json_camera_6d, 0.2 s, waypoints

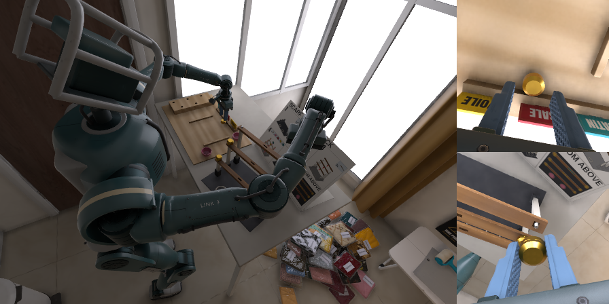R 234 16 775, -8 67 74, 97 21 -8, 28. L -28 -203 1263, -8 67 74, -47 -68 57, 41. Base. Camera 869, 8 -67 -74
{"right": {"position": [0.234, 0.016, 0.775], "rotation": [0.209, -0.716, 0.666, 0.975, 0.209, -0.080], "gripper": 0.028}, "left": {"position": [-0.028, -0.203, 1.263], "rotation": [-0.881, 0.300, -0.366, -0.467, -0.678, 0.568], "gripper": 0.041}, "base": [0.000, 0.000, 0.000]}

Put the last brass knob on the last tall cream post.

{"right": {"position": [0.234, 0.016, 0.775], "rotation": [0.209, -0.716, 0.666, 0.975, 0.209, -0.080], "gripper": 0.000}, "left": {"position": [-0.029, -0.188, 1.284], "rotation": [-0.877, 0.308, -0.369, -0.474, -0.681, 0.559], "gripper": 0.041}, "base": [0.000, 0.000, 0.000]}
